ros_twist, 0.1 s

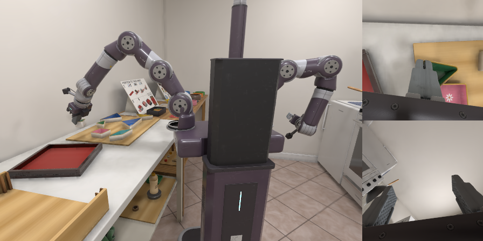R 192 -495 88, 88 -47 -9, 46 77 44, 94. L 211 698 115, 41 46 -79, 82 -57 9, 2. Base. Camera -769 286 382, 95 -12 -27, -12 -99 0

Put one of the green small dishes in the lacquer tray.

right_twist: {linear: {x: 0.000, y: 0.000, z: 0.000}, angular: {x: 0.00, y: 0.00, z: 0.00}}
right_gripper: {position: 0.094}
left_twist: {linear: {x: -0.077, y: -0.035, z: 0.006}, angular: {x: -0.16, y: 0.08, z: 0.65}}
left_gripper: {position: 0.000}
cmd_vel: {linear: {x: 0.000, y: 0.000}, angular: {z: 0.00}}
